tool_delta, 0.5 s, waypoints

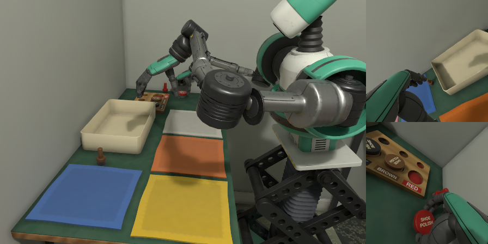R 17 529 1471, 1 100 1, -96 1 28, 52, tips 15 14 124, 23 80 126, 7 81 125, -10 40 65, -21 39 59. L -65 313 851, 0 100 0, 100 0 -2, 96, tips 15 12 123, 21 -106 124, 4 -106 125, -13 -107 122, -28 -104 102. Base. Camera 557, 2 44 90, 100 -4 0

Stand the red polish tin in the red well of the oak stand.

R500500500499501500483t500518498i499489499m499488498r500500494l500500496 L500500500500500500500 B500500500
